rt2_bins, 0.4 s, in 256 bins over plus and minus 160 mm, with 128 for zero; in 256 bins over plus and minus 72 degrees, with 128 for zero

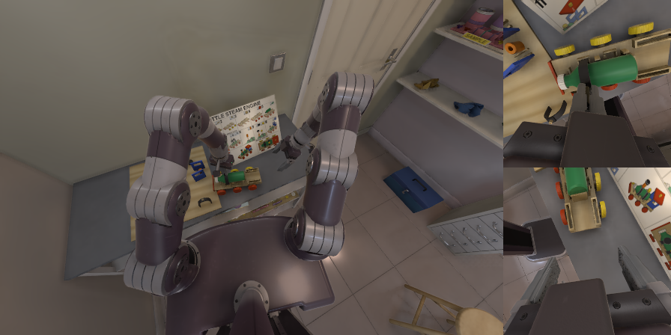R 426 -224 169, 2 49 -87, 100 -3 1, 94. L 431 34 136, -1 0 -100, -45 -90 0, 7. Base. Camera 10 -15 836, 51 -10 -85, -19 -98 0

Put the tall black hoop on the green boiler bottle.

0 128 128 128 128 128 128 0 127 128 121 128 128 128 242 128 128 128
